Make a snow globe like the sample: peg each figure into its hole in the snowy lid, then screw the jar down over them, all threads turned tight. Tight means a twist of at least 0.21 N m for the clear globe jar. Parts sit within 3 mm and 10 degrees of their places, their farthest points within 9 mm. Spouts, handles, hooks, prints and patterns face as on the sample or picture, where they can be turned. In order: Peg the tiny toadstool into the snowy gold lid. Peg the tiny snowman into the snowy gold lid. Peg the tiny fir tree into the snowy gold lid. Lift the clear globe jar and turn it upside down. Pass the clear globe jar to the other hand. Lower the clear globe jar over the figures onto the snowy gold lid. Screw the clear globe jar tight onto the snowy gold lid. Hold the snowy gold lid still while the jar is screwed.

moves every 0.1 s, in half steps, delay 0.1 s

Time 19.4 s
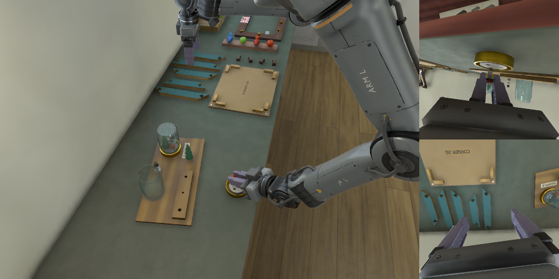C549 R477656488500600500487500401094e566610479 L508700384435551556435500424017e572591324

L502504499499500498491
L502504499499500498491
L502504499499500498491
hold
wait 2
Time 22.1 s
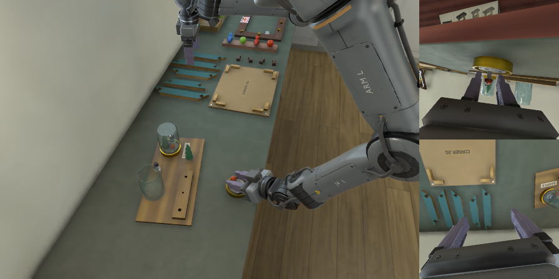C549 R477656488500600500487500401094e566610480 L509702384435552556435500424034e571592324

L496470500497500499500
L483446503492502495500
L468424506486504492500
L455420507480506491500
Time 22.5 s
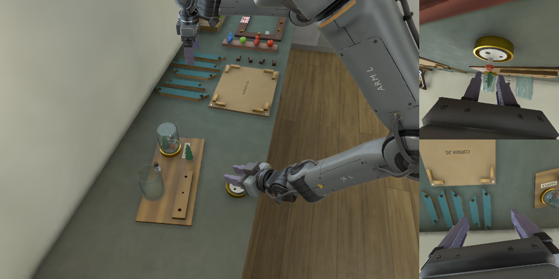C549 R477656488500600500487500401094e566610479 L505691384438557554433498425034e576585319

L447426510476508489500
L440434514474510485500
L437444513474510485500
L436466512473510484500
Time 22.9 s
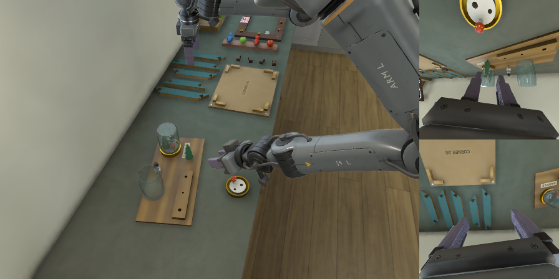C549 R477656488500600500487500401094e566610479 L492676387448572545428491431034e575582314

L437486513473512484500
L436498514473512484500
L436504512472512482500
L438504511474514481500
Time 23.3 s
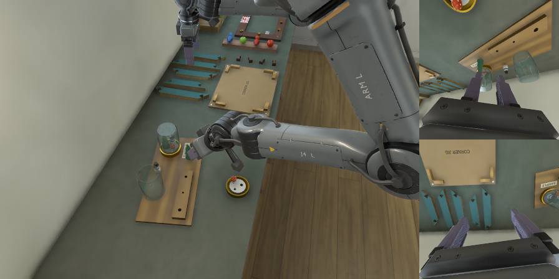C549 R477656488500600500487500401094e566610480 L478675390461586533421487440034e564593317

L438504511476514480500
L437504509476514480500
L438506511476514480500e431558581
L438514511476514480500e431552597
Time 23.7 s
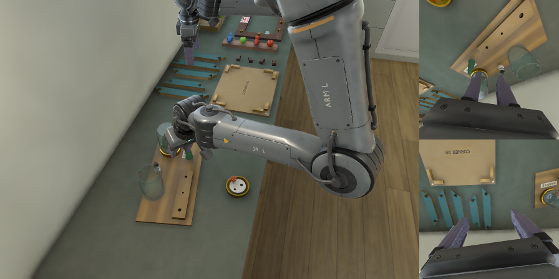C549 R477656488500600500487500401094e566610480 L464675392478596519413489452034e548606329

L439526512477514479500e420542595
L439546512479514478500
L442560508480514479500
L455556507485512483500
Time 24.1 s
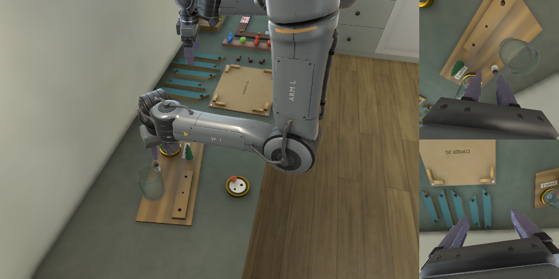C549 R477656488500600500487500401094e566610480 L451685394495600505407497463034e528613346

L470542505488508489500
L488524503494504494500
hold
hold
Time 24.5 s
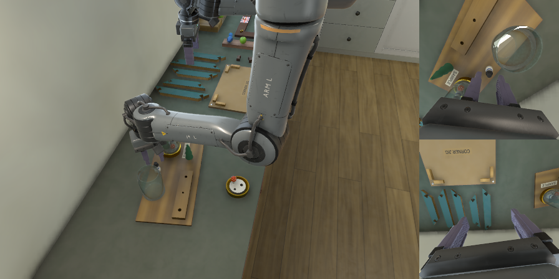C549 R477656488500600500487500401094e566610480 L447691395500600500406500467034e519613349

L499500498
hold
hold
hold
L500504500
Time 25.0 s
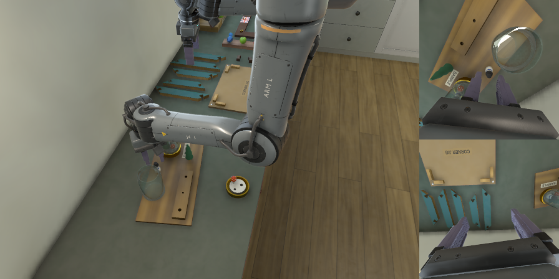C549 R477656488500600500487500401094e566610479 L447691395500600500406500466034e519613349

L498510501
L497520499
L497526499
L500522500
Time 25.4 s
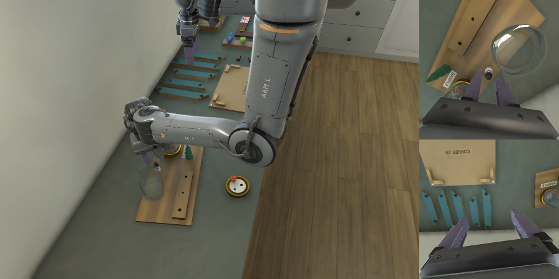C549 R477656488500600500487500401094e566610479 L447695395500600500406500466034e517613348

L500514500
L500506500
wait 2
L500500500500500500466
hold
